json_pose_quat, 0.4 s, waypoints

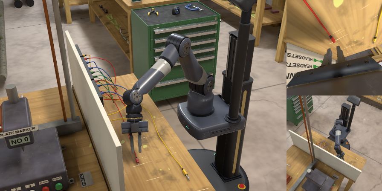R 559 373 60, 14 55 -82, -96 26 1, 18. Base. Camera 890 1478 1051, -27 -80 -53, -94 33 -3
{"arm": {"position": [0.559, 0.373, 0.060], "rotation": [0.234, -0.579, 0.759, 0.183], "gripper": 0.018}, "base": [0.000, 0.000, 0.000]}

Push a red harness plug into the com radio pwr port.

{"arm": {"position": [0.557, 0.380, 0.056], "rotation": [0.234, -0.588, 0.751, 0.190]}}
